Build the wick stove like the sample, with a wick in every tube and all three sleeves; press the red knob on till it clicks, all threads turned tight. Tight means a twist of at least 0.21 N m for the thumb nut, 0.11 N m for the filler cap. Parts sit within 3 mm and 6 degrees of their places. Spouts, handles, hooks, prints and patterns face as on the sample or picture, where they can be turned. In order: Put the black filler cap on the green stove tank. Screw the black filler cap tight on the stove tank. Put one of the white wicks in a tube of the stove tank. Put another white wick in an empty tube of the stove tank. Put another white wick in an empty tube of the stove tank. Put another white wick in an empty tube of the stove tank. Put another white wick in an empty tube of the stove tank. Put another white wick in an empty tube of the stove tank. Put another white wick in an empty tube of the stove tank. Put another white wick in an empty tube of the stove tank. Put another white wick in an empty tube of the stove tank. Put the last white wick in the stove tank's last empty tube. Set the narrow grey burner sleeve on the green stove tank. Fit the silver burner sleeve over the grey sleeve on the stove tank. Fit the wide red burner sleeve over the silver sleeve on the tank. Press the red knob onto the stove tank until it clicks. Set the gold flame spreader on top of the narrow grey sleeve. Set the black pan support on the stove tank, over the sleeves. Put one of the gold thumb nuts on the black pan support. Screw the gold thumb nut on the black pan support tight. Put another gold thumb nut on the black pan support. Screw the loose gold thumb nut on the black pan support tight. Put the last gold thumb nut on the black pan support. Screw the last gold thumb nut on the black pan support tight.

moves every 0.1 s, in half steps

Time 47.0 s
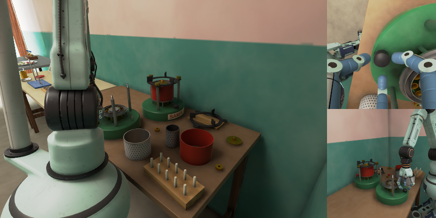C526 R417600443500600500582500557042t500471646i526513646m476516647e439465400

R500486500t500499500
Ri500501500m499499500
hold
hold
R500484500t500510500i492496500m504497500
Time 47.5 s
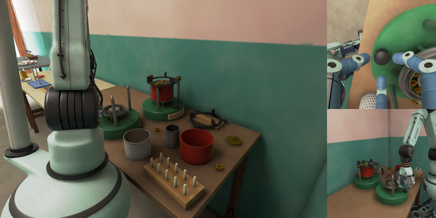C526 R417598443500600499582500557043t500470646i526514646m474515647e440464398

R500468500
R500464500t500504500i496498500m504497500
R500470500t500503500i496498500m504498500
R500482500i498499500m504498500
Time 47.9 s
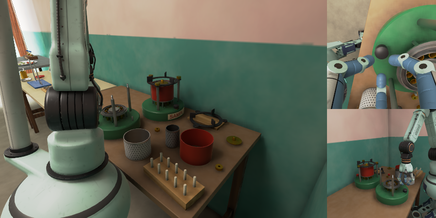C526 R417591443500600500582500557030t500478646i519511646m479512647e441462393

Rt500502499i497499499m503499499
Rt500508497i490494496m510494496
Rt500502500i497498499m504498499
Rt500507497i491494495m510494495 B499501500
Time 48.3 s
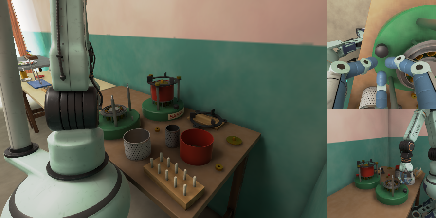C526 R417590443500600500582500557015t500484645i512507644m486508644e442462392

Rt500496502i505503502m496502502 B494505500
B485513499
B476521499
B471526499
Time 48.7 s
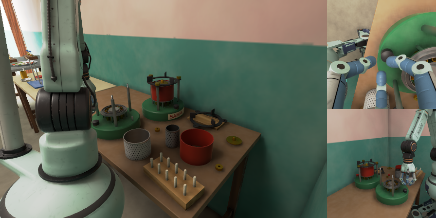C526 R410590441500600499582501557022t500481646i516509646m483509646e435462389

B471526500
B475522500
B483515500
hold
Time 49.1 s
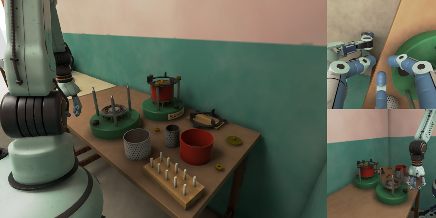C526 R396590436500600500582500557024t500480647i517510646m483510646e421462384

hold
hold
hold
hold
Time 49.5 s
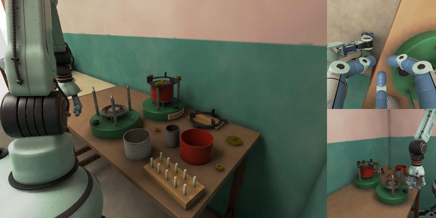C526 R397590436500600499582500557024t500480647i517510646m483510646e421462385

hold
hold
hold
hold
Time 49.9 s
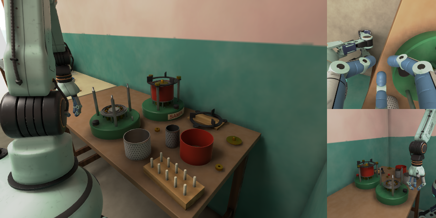C526 R396590436500600499582500557024t500480647i517510646m483510646e421462385

R500472500500498500500
R504442500500494500500
R516418496500490500500
R532410493500488500500
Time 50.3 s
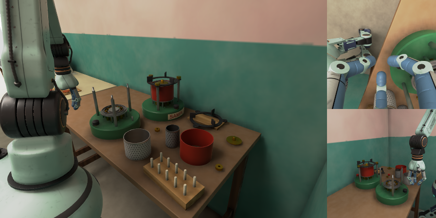C526 R398579435500600500580500560024t500480647i517510646m483510646e424459376

R560428487500486500500
R586456483500486500500
R602486478498488498500
R606506478498490498500
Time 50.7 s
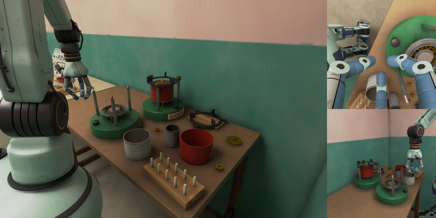C526 R412568433499600500574500567024t500480647i517510646m483510646e428457361

R606516476500490498500
R606520472500490498500
R605520466500490498500
R601520460500490498500
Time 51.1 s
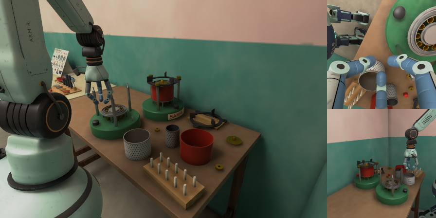C526 R437572426499600500568501573024t500480647i517510646m483510646e425457358

R599520452500490498500
R595522444500488498500
R591522436500488496500
R587522429498490496500
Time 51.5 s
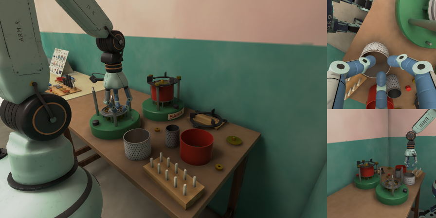C526 R455576416499600501562500578024t500480647i517510646m483510646e422457358

R579520423498490498500
R575520419498490498500
R571520415498490498500
R569522415498490498500
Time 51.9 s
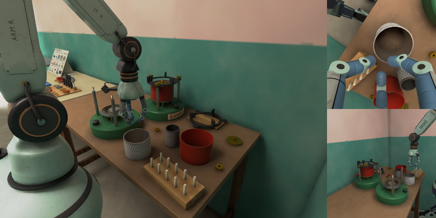C526 R472580399499600501556500583024t500480647i517510646m483510646e422457362

R567530415498490498500
R563540419498490498500
R549562435498488498500
R535582453498488498500
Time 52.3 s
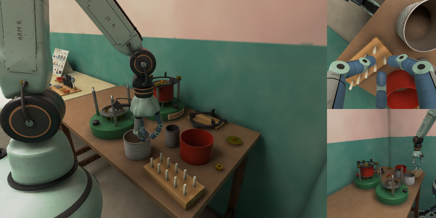C526 R487589381500600501548500588024t500480647i517510646m483510646e433459369

R518580474498490498500
R506562490498494498500
R500534498
hold
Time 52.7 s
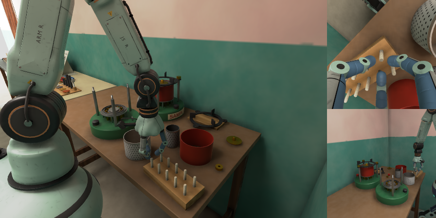C526 R489602377500600500543500590024t500480647i517510646m483510646e448463373

hold
hold
R500512500t500505500i497498500m504498500
R500522500
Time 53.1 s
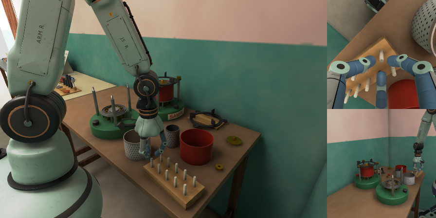C526 R489602377501600500544500590024t500481647i517510646m483510646e449463373

R500528500t500505500i496498500m504498500
R500528500t500505500i496498500m504498500
R500518498t500505500i496498500m504498500
R500506500t500505500i496498500m504498500
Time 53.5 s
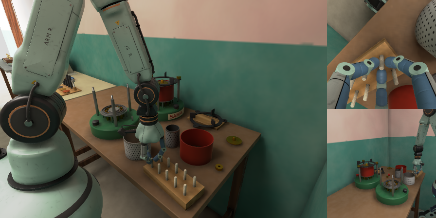C526 R489608377500600500543500590011t500488647i512507646m488507647e454466375

Rt500505500i496498500m504498500
Rt500505500i496498500m504497500
Rt500502499i499499499m502499499
Rt500506496i492495495m509495495
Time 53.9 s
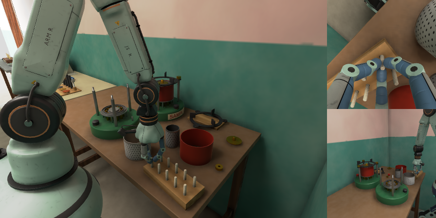C526 R489608377501600500544500590006t500491648i510506647m490506648e454466375

Rt500512492i485491490m515491489
R500496500t500515491i481489488m519489487
R500472500i482490488
R500444500
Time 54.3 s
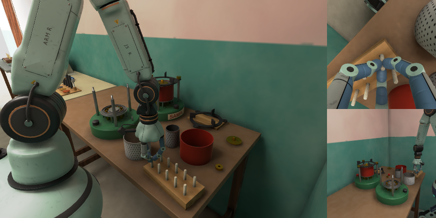C526 R489607377500600500544500590003t500493646i509505646m491506646e452465374

R500416500
R496400504
R486402526
R475416550
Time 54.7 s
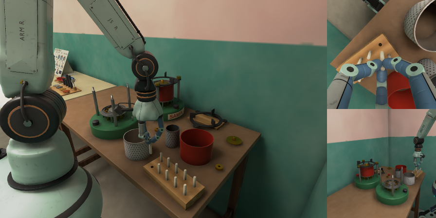C526 R488586379501600500544500590003t500493646i509505646m491506646e431458368

R463442575
R456466593
R452486601
R450494601
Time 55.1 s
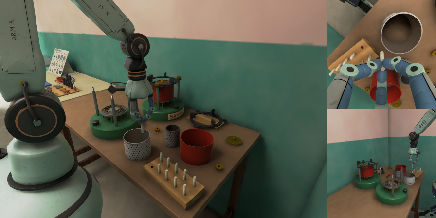C526 R479577398501600499544500590003t500493646i509505646m491506646e423457363

R448498601
R448498603
R448498603
R448498605
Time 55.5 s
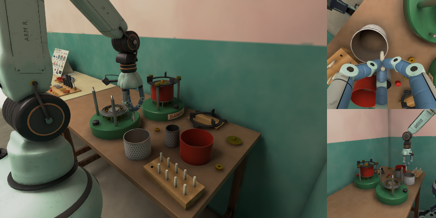C526 R468576419501600499544501590003t500493646i509505646m491506646e427458367

R450500603
R448498603
R448498605
R446498605
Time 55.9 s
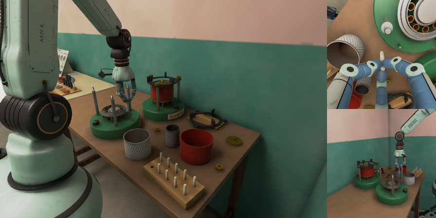C526 R457575441501600499544500590003t500493646i509505646m491506646e431460377

R446500605
R448500603502498502500
R452506595t500513493i481491488
R457516583
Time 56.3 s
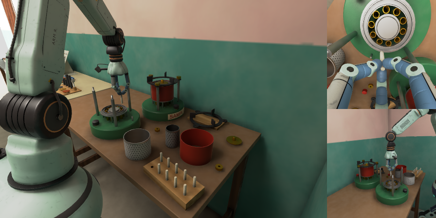C526 R446575463501600499543500590003t500493646i509505646m491506646e432466391

R473532554
R486542526
R496530508
hold
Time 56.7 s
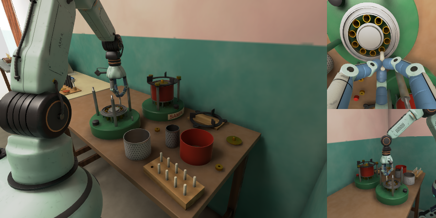C526 R442582470500600499543500590003t500493646i509505646m491505646e432470400

R500502500502500500500
hold
hold
R498506498
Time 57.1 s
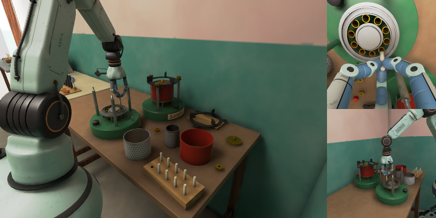C526 R442582470500600500543500590003t500493646i509505646m491505646e432470399

R498510498
R498514500
R498518500
R500524500
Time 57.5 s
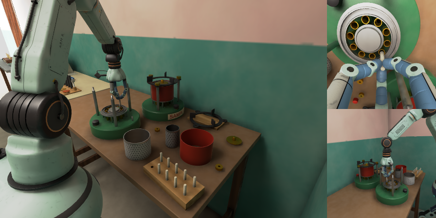C526 R442585470500600500543500590003t500493646i509505646m491505646e433471401

R500530500
R500534498
R500538498
R500538498
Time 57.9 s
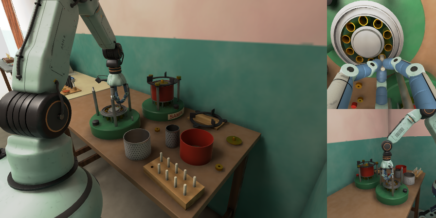C526 R442592470500600500543499590003t500493646i509505646m491505646e433473404

R500534498
R500522500
hold
hold
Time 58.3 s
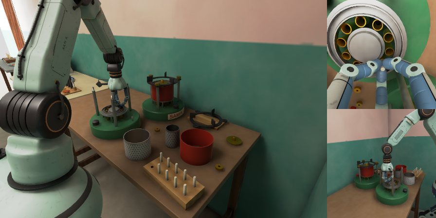C526 R442596470500600501543499590004t500492646i509506646m490506646e434474406

R500504500t500510494i486493491m514493491
Rt500503498i495498497m505497497
R500502500t500499500i501500500m499500500
R500496500t500497500i503502500m497501500
R500474500t500495500i504502500m496502500
R502452496500498500500t500488500i508505500m492505500
R518448482500496500500t500490500i506503500m494504500
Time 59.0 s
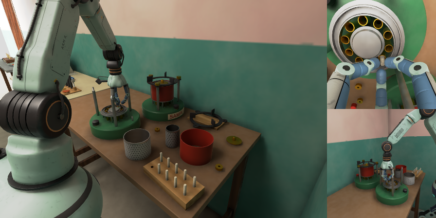C526 R442590470500600500543499591015t500486646i514508646m486508646e433472403

R535464463500494500500i503502501m497502501
R555486443500494500500
R571502427500494500500
R579510421498492500500t500500501
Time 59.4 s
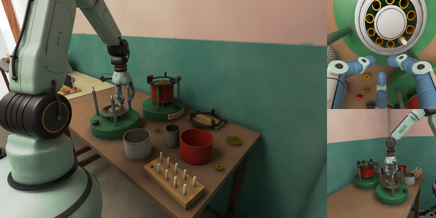C526 R453586458500600501538499592024t500479646i517510647m483510647e435467394

R577510419498492500500
R575512417500494500500
R571512415500494498500
R567512413498494498500
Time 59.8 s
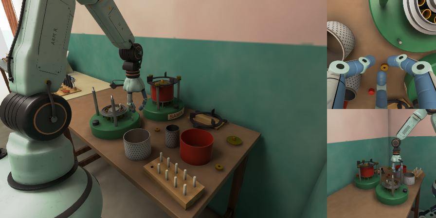C526 R470589440500600501533499594024t500480647i517510647m483510647e439465386

R564510409498492498500
R558512405498492498500
R554512403498494498500
R550510401498494500500
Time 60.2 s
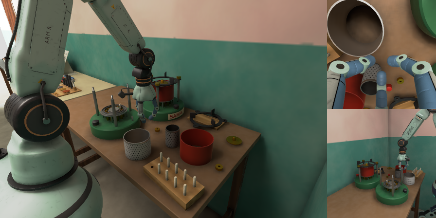C526 R483591420500600501528499596024t500480647i517510647m483510647e441463380

R546510399498492500500
R544512397498492498500
R542514397498494498500
R538518403498494500500
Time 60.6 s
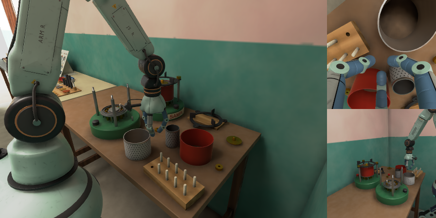C526 R491593400500600501524499597024t500480647i517510647m483510647e443462375

R535526415498494500500
R523538446498494498500
R512544474498496498500
R504530492
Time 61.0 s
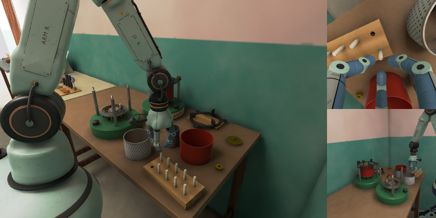C526 R498601385500600501519499598024t500480647i517510647m483510647e452465375

hold
hold
hold
R500508500t500506500i495497500m505497500
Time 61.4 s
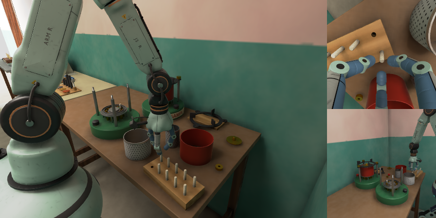C526 R498602385501600500519500598024t500480647i517510647m483510647e453465376

R502518500
R502526500t500506500i495497500m505497500
R500528500t500506500i495497500m505497500
R498520500t500506500i495497500m505497500
